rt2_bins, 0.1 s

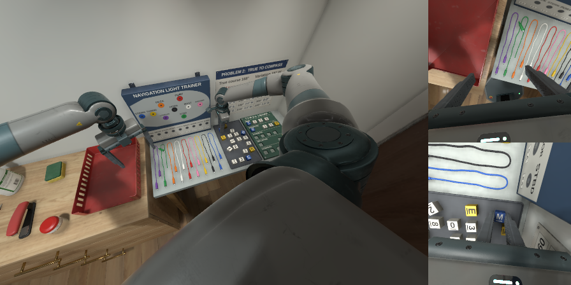R 544 -510 26, 0 0 -100, 90 -44 0, 25. L 559 -21 222, 0 0 -100, 0 -100 0, 128. Base. Camera 110 -52 750, 43 -39 -81, -67 -74 0

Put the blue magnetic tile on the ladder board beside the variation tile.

0 128 128 130 128 128 128 255 128 128 128 128 128 128 0 128 128 128
